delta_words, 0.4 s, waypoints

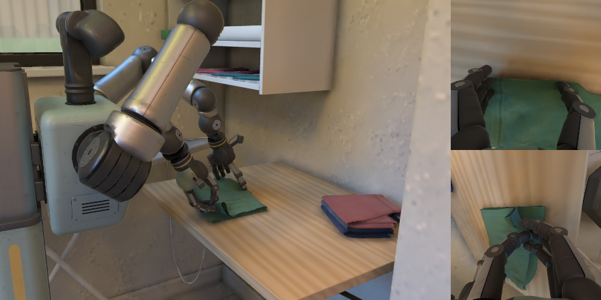R -37 457 1108, 47 86 22, -77 52 -38, 0, tips 0 -1 142, 23 1 144, 0 15 150, -23 1 144. L 30 470 1361, 32 90 28, 54 7 -84, 112, tips 0 66 145, 23 -64 146, 0 -64 146, -23 -64 146. Camera 499, 0 26 97, 100 -1 0

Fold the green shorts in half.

R left 4 near 4 tipnear 1 tipleft 2 open 20t500484504i500513502m500499497r500513503 L down 1 tipaway 0 close 2t500497500i500500500m500500500r500500500
